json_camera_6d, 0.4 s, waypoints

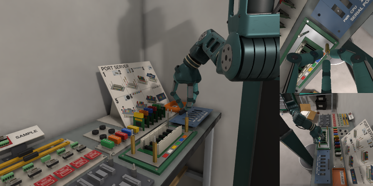R 175 47 687, 3 95 30, 88 11 -46, 16, tips 0 -16 151, 15 9 151, -13 8 151. Base. Camera 320, -3 -98 -22
{"arm": {"position": [0.175, 0.047, 0.687], "rotation": [0.472, -0.278, 0.836, 0.881, 0.114, -0.460], "gripper": 0.016, "thumb": [0.000, -0.016, 0.151], "index": [0.015, 0.009, 0.151], "middle": [-0.013, 0.008, 0.151]}, "base": [0.000, 0.000, 0.000]}

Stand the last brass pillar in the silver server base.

{"arm": {"position": [0.126, 0.019, 0.835], "rotation": [0.069, -0.339, 0.938, 0.997, 0.008, -0.070], "gripper": 0.020, "thumb": [0.000, -0.019, 0.152], "index": [0.016, 0.009, 0.152], "middle": [-0.016, 0.009, 0.153]}, "base": [0.000, 0.000, 0.000]}
